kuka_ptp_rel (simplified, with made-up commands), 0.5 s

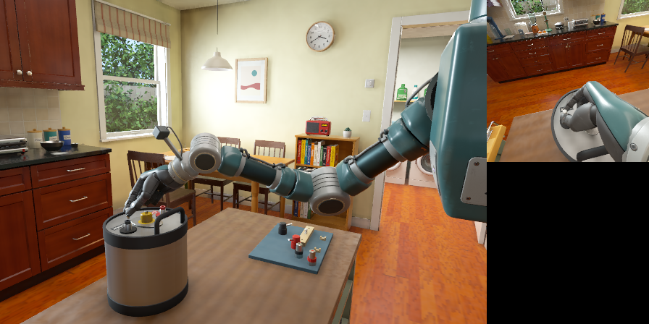R joints 44 14 -42 87 14 -64 86, 692 41 1062, 30 59 -75, 89 -45 -1, 0, tips 15 36 125, 16 56 125, 7 45 63, -10 43 56, -22 42 51. Torso joints 826. Base. Camera 147 521 1310, 46 -87 -19, -88 -47 2

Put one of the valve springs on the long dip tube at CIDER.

PTP_REL {A1 -0.33, A2 -0.12, A3 -0.07, A4 -0.48, A5 -0.30, A6 0.66, A7 0.00}
